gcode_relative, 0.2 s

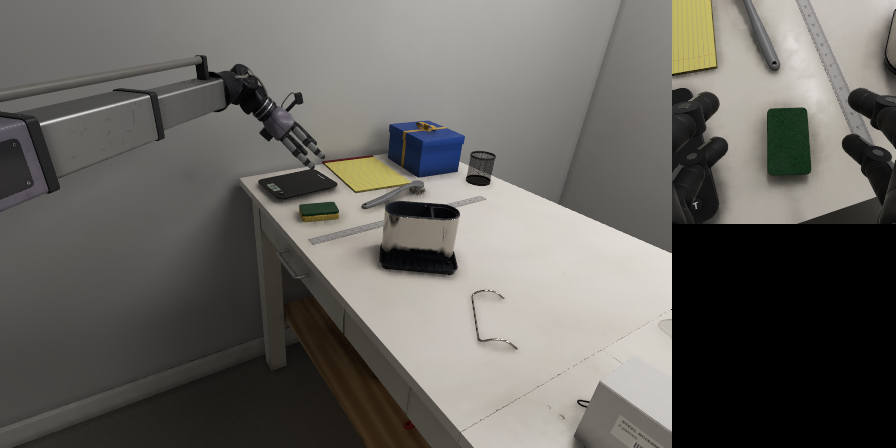R 585 -803 1047, -19 -67 -71, -96 27 0, 87, tips 18 -52 147, 18 52 147, -18 52 147, -18 -51 147. Camera -348 -359 1394, 77 -43 -48, -48 -88 2

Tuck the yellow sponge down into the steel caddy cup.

G91 G1 X0.1 Y0.3 Z-22.7 A1.1 B-0.3 C0.0 S87.8
